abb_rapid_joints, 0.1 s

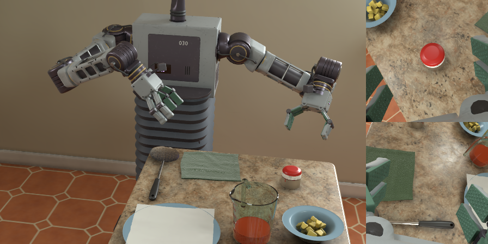R joints 79 21 -58 82 95 -76 153, 635 88 243, 8 70 -71, 99 -11 1, 100. L joints -5 63 32 111 -98 82 -14, 544 510 167, 60 -27 -75, -39 -92 2, 112. Torso joints 329. Camera 2172 349 916, -90 -13 -41, -15 99 2
T_ROB_R: MoveAbsJ [79.1,20.6,-57.6,81.8,95.0,-75.6,152.6], vmax, fine, tool0;
T_ROB_R: g_MoveTo 100.2;
T_ROB_L: MoveAbsJ [-5.1,62.7,32.1,110.9,-97.8,82.1,-14.2], vmax, fine, tool0;
T_ROB_L: g_MoveTo 112.0;
Set_torso [329.1];

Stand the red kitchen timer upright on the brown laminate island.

Stop;
